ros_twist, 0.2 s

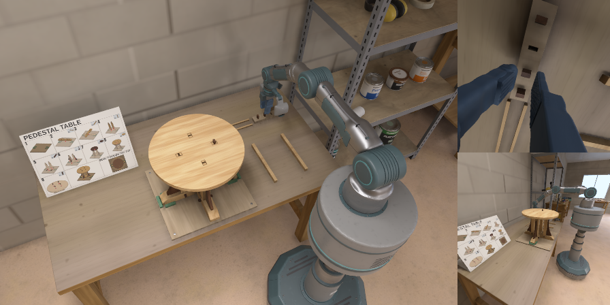R 757 -43 806, 0 -1 -100, -100 3 0, 24. Base. Camera -401 778 2247, 55 -29 -79, -44 -90 2

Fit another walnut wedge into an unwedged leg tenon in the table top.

twist: {linear: {x: 0.003, y: -0.002, z: 0.002}, angular: {x: 0.00, y: 0.00, z: 0.00}}
gripper: {position: 0.024}
cmd_vel: {linear: {x: 0.000, y: 0.000}, angular: {z: 0.00}}
